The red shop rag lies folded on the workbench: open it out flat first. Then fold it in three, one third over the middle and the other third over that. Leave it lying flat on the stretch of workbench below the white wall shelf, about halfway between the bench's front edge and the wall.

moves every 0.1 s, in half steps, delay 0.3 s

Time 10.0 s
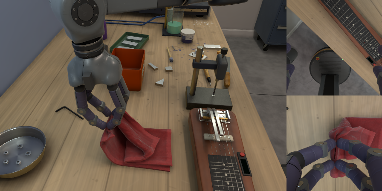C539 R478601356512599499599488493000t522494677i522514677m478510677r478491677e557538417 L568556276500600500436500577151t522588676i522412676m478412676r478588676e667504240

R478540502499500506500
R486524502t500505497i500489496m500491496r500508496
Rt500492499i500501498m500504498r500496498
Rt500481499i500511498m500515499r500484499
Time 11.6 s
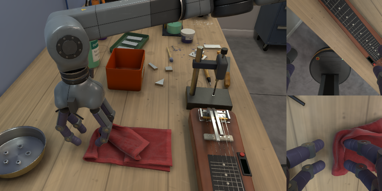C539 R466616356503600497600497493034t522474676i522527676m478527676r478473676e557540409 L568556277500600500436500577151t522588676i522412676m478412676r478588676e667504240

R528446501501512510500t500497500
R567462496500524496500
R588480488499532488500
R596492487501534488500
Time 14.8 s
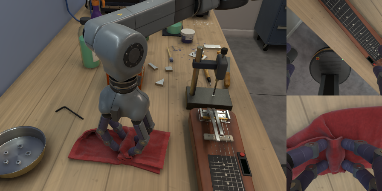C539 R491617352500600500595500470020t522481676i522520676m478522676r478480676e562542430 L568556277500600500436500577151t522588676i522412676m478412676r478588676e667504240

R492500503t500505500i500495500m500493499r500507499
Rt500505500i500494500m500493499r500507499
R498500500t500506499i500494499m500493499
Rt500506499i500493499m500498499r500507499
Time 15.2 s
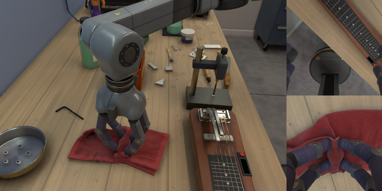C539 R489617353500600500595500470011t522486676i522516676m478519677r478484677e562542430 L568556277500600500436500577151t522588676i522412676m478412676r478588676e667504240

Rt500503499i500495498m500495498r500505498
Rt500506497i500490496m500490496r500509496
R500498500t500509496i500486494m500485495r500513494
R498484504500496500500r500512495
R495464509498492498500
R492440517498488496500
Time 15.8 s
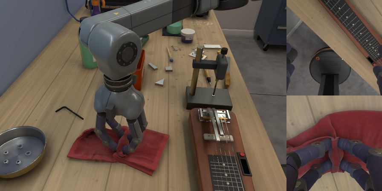C539 R488617353500600500595500470007t522489677i522514677m478518677r478487677e562542429 L568556277500600500436500577151t522588676i522412676m478412676r478588676e667504240

R489424525500486496500
R489430523500486496500
R492450515500490496500
R495472507500494498500
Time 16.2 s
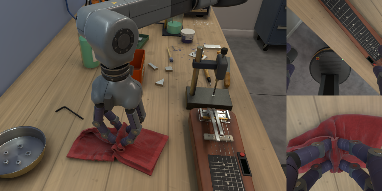C539 R487607356502600499597498477006t522489676i522514677m478516677r478488676e561538431 L568556277500600500436500577151t522588676i522412676m478412676r478588676e667504240

hold
hold
hold
hold
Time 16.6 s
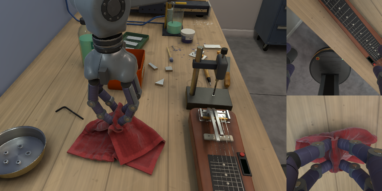C539 R486597359504600499599496483005t522489676i522514677m478516677r478488676e561536431 L568556277500600500436500577151t522588676i522412676m478412676r478588676e667504240

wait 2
R499496506500494500500
R499494512500486500500
R500490518500478500500
R499488524500472498500
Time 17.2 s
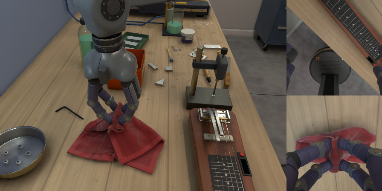C539 R486597359504600499599496484005t522489676i522514677m478516677r478488676e561536431 L568556277500600500436500577151t522588676i522412676m478412676r478588676e667504240

R497490528500468498500
R497492528500466498500
R497494528500466500500
R497494530500466500500
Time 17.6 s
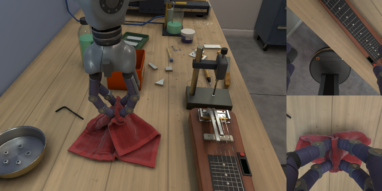C539 R485595363504600500600496502005t522490676i522514677m478516677r478488676e561535433 L568556277500600500436500577151t522588676i522412676m478412676r478588676e667504240

R496496532500466498500
R496500534500466498500
R494504536502466498500
R494506536502468498500
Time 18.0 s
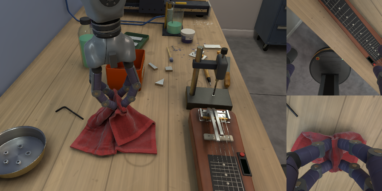C539 R484594370505600501596495529005t523490676i522514677m478515677r478488676e563534436 L568556277500600500436500577151t522588676i522412676m478412676r478588676e667504240

R494506534500468500500
R495508530500470500500
R497506524502478500500
R498504516502484500500
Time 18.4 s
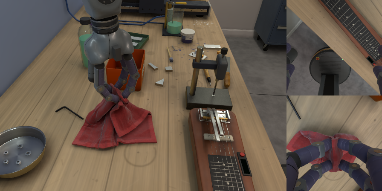C539 R483595379505600503583494555005t523490676i522513677m478515677r478488676e564532440 L568556276500600500436500577151t522588676i522412676m478412676r478588676e667504240

R499502508
hold
hold
hold
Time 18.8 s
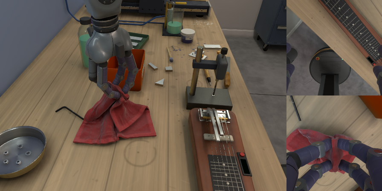C539 R482596383505600505576493565005t523490676i522513677m478515677r478488676e565532442 L568556277500600500436500577151t522588676i522412676m478412676r478588676e667504240

R501514494498502500500
R501530490498504502500
R504546486498506504500
R502554482496508504500
R502558482496510504500
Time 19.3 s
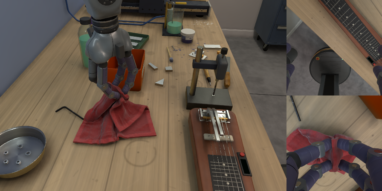C539 R482598382505600504576494564005t523490676i522513677m478515677r478488676e565532442 L568556277500600500436500577151t522588676i522412676m478412676r478588676e667504240

R502556484495510506500
R502546486498508504500
R501532488498506504500
R502516480498506502500
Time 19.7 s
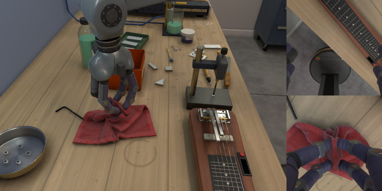C539 R482611378502600501581497558005t523490676i522513677m478515677r478488676e566536441 L568556277500600500436500577151t522588676i522412676m478412676r478588676e667504240

R503506470500506500500
R503504458500506500500
R504504448500506500500
R506504444500508500500
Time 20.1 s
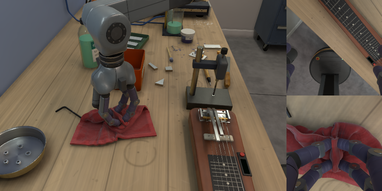C539 R483616375500600500584500555005t522490676i522513676m478515677r478488676e565538440 L568556277500600500436500577151t522588676i522412676m478412676r478588676e667504240

R506504446500508500500
R505504456500506500500
R502504468500506500500
R502504482
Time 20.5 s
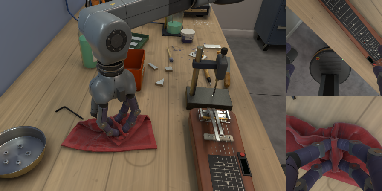C539 R483616365500600500587500550005t522490676i522513676m478515677r478488676e563540434 L568556277500600500436500577151t522588676i522412676m478412676r478588676e667504240

hold
hold
hold
R511504491500502500500
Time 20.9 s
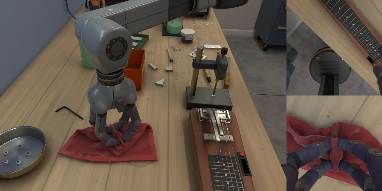C539 R484616358500600500589500546005t522490676i522513676m478515677r478488676e561541430 L568556277500600500436500577151t522588676i522412676m478412676r478588676e667504240

R522504482500504500500
R533506478498506498500
R539506476498508498500
R535506480500506498500
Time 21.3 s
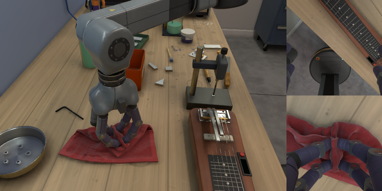C539 R485616357500600500589500545005t522490676i522513676m478515676r478488676e562541430 L568556277500600500436500577151t522588676i522412676m478412676r478588676e667504240

R526506485500504498500m500489496
R515506490500504498500t500503498i500493497m500493497r500506497
Rt500495499i500502499m500501499r500497499
Rt500490499i500508499m500506499r500491499
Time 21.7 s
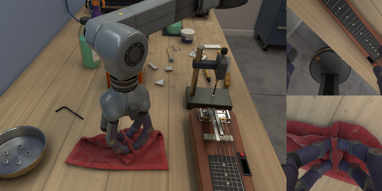C539 R493617352500600499591500541005t522489676i522513676m478515676r478488676e562542431 L568556277500600500436500577151t522588676i522412676m478412676r478588676e667504240

Rt500490500i500509500m500507500r500491500
R502504500t500491500i500509500m500506500r500492500
Rt500493501i500507501m500504500r500496500
Ri500506501m500502500r500499500
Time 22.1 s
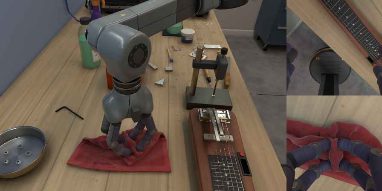C539 R493617351500600499592500540017t522482675i522518675m478519675r478481675e562542431 L568556277500600500436500577151t522588676i522412676m478412676r478588676e667504240

R500500502t500493501i500508501m500503500r500497500
R500490502t500493501i500508501m500502500
R500478502
R502466502i500502500m500499500r500501500
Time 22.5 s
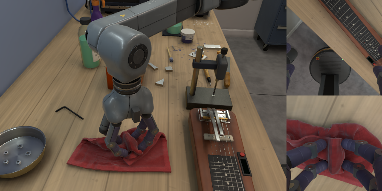C539 R493617351500600499592500540028t522476675i522523675m478524676r478478675e562542431 L568556277500600500436500577151t522588676i522412676m478412676r478588676e667504240

R502458502t500505499i500493499m500494499r500506499
R500462502t500509498i500488497m500490497r500510497
R500474502r500508498
R500488500t500500501i500502501m500505501r500495501
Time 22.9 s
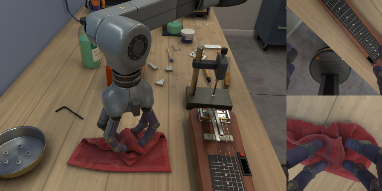C539 R494611351501600499592500540039t522471676i522529676m478524676r478476675e562541432 L568556277500600500436500577151t522588676i522412676m478412676r478588676e667504240

R500496500
Rr500493502
Rm500503501r500497501
hold
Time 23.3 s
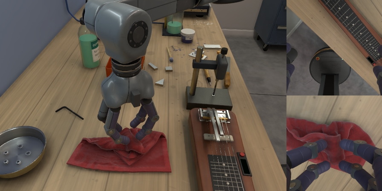C539 R494607352501600499592500540027t522477676i522523675m478522675r478479675e562539433 L568556277500600500436500577151t522588676i522412676m478412676r478588676e667504240

R498504500494500497500
R496508500487502494500
R496512502479502492500
R494516503475504491500
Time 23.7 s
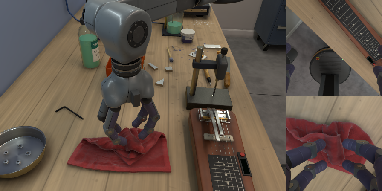C539 R494607352501600499592500540030t522476676i522524676m478524676r478476676e562539433 L568556277500600500436500577151t522588676i522412676m478412676r478588676e667504240

R494514503477504491500
R496510502483502494500t500504500i500496500m500496500r500504500
R496504500t500505500m500495500
R496500498t500505500i500496500m500495500r500505500
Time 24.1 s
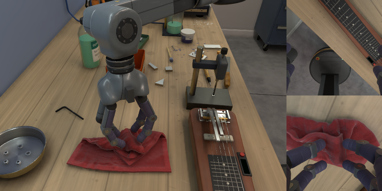C539 R492610351507598483593500538030t522476676i522524676m478525676r478476676e564540436 L568556277500600500436500577151t522588676i522412676m478412676r478588676e667504240

Rt500505500i500496500m500495500r500505500
R496500498t500505500i500496500m500495500r500505500
Rt500505500i500496500m500495500r500505500
R496500500t500505500i500495500m500495500r500505500
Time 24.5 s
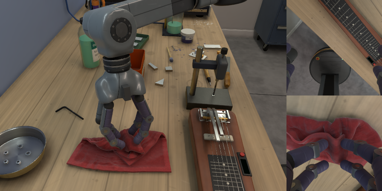C539 R491610351509597478593500537020t522481676i522521676m478520676r478480676e564541437 L568556276500600500436500577151t522588676i522412676m478412676r478588676e667504240

Rt500505500m500495500r500505500
Rt500505500i500495500m500495500r500505500
Rt500505500i500495500m500495500r500505500
Rt500506500i500494500m500495500r500505500
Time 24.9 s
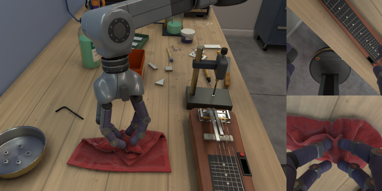C539 R491611351509597478593500537009t522488676i522516676m478514676r478486676e564541436 L568556277500600500436500577151t522588676i522412676m478412676r478588676e667504240

Rt500507499i500493499m500495500r500505500
R500492502502500500500t500505499i500495499m500494500r500505500
R497476506506496501500t500503498i500496498m500493499r500506499
R492456513514492504500t500506498i500492497m500495498r500505498
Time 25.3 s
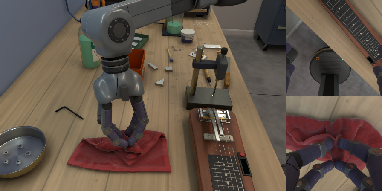C539 R491611351509597478593500537005t522491678i522515678m478509677r478492676e564541436 L568556277500600500436500577151t522588676i522412676m478412676r478588676e667504240

R487438523520488504500t500510496i500487495m500491495r500510495
R480436538522486504500t500511495i500485494m500488494r500512494
R469450559520484504500
R461472574516484502500m500489495
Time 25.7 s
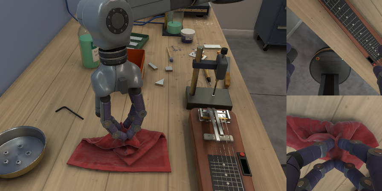C539 R489604353508599485591499541004t522492677i522515678m478508677r478492677e563540435 L568556277500600500436500577151t522588676i522412676m478412676r478588676e667504240

R457490582512486501500t500510496
R459506580508488501500
R464522572508488499500
R469536561506488499500
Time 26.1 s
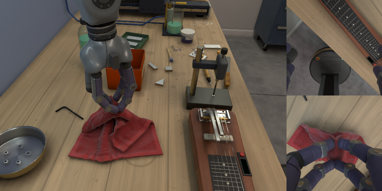C539 R482595368506600499586495551003t522493677i522515678m478507677r478493676e561535433 L568556277500600500436500577151t522588676i522412676m478412676r478588676e667504240

R474550549504490500500
R477558544502490500500
R479560540502490498500
R482552534502492498500
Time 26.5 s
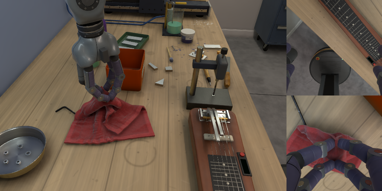C539 R474601383507600504581492559003t522493677i522515678m478507677r478493676e561534433 L568556276500600500436500577151t522588676i522412676m478412676r478588676e667504240

R487540527502494500500
R490526517
R497510508
hold
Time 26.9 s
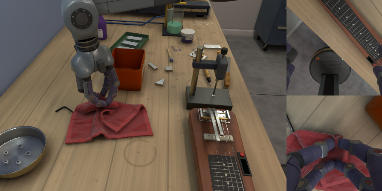C539 R470613392509599506576489564003t522493677i522515678m478507677r478493676e561537430 L568556277500600500436500577151t522588676i522412676m478412676r478588676e667504240

R500500502
hold
R500504500500498502500
R502508500495498506500
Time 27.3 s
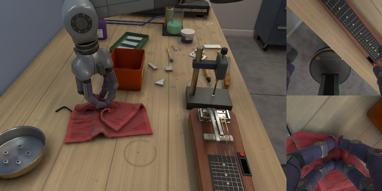C539 R469615393508599506576490564003t522493677i522515678m478507677r478493676e561538430 L568556277500600500436500577151t522588676i522412676m478412676r478588676e667504240

R504510500493500509500
R502510498491500511500
R507510491493502509500
R518508480498506504500
R528508467500510500500
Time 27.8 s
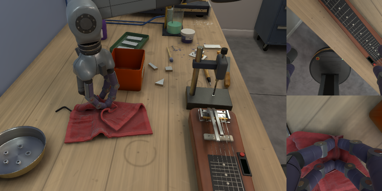C539 R469616393504600504576495565003t522493677i522515678m478507677r478493676e562538434 L568556276500600500436500577151t522588676i522412676m478412676r478588676e667504240

R537508456500512500500
R542508450498514500500
R542508452500516498500
R542508452500516498500
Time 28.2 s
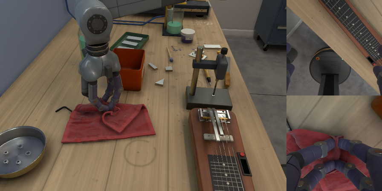C539 R472617390500600501579500562003t522493677i522515678m478507676r478494676e565538439 L568556277500600500436500577151t522588676i522412676m478412676r478588676e667504240

R542508450500516498500
R539506454500514498500
R535508460500512498500e500496500
R525508473500508500500
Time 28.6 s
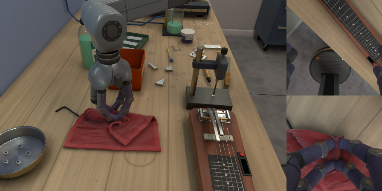C539 R481617380499600500585500552003t522493677i522515678m478507676r478494676e566538441 L568556277500600500436500577151t522588676i522412676m478412676r478588676e667504240

R512506485500504500500
hold
hold
R508508487500498498500
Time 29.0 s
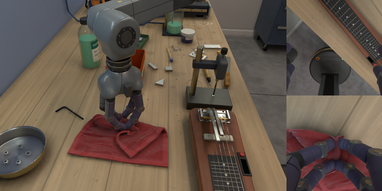C539 R487617372499600500590501544003t522493677i522515678m478507676r478494676e566537442 L568556277500600500436500577151t522588676i522412676m478412676r478588676e667504240

R515510478500496498500
R515510472500496498500
R513510475500496498500r500510496
R510508485t500502497i500491496m500496497r500503498
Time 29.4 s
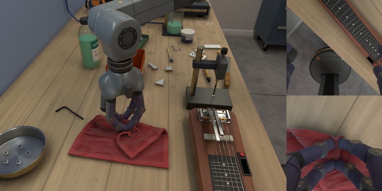C539 R489617370500600500590500544003t522493677i522515678m478507676r478494676e566537441 L568556277500600500436500577151t522588676i522412676m478412676r478588676e667504240

R505506494t500490499i500503498m500509499r500490500
R502504498t500482499i500511499m500518500r500481500
R500498498t500482500i500513500m500520501r500480501
R492488497500506500500t500485500i500510500m500520502r500480502
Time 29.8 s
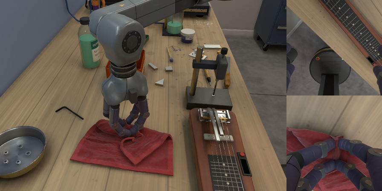C539 R491617366501600500589500546004t522492676i522514677m478508676r478493676e565538440 L568556277500600500436500577151t522588676i522412676m478412676r478588676e667504240

R485478494500512500500t500491500i500504500m500516501r500485501
R477466493502520500500t500498500m500511501r500497500
R471458491502524500500i500498500m500503500
R475462493500520500500t500505499i500494498m500491498r500509498
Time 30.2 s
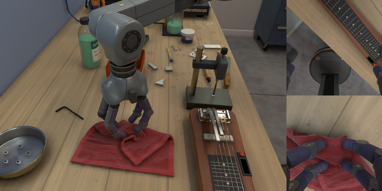C539 R490616366501600500589499545034t522473676i522526676m478524675r478475676e565538440 L568556276500600500436500576151t522588676i522412676m478412676r478588676e667504240

R482474496500514500500t500507498i500490497m500485497r500511497
R492486497t500502500i500502500m500496500r500501500
R498496500500502500500t500501501i500502501m500501501r500500501
Rt500498501i500507502m500504502r500496502
